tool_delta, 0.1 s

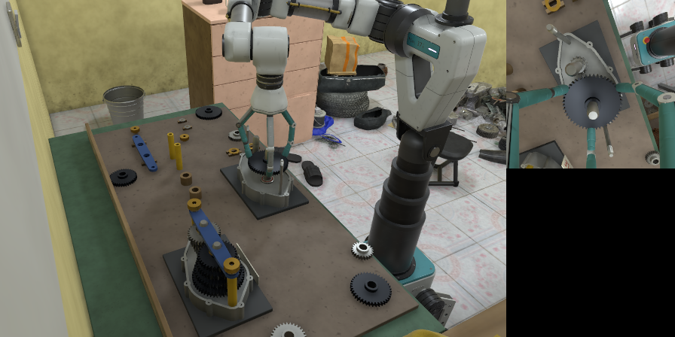R 43 601 893, 0 100 0, 89 0 -45, 90, tips 0 -48 198, 46 27 199, -45 28 199. Base. Camera 1563, 1 57 82, 100 -1 0

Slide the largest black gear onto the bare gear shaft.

R500500527500500500485t500550486i435462475m564462476
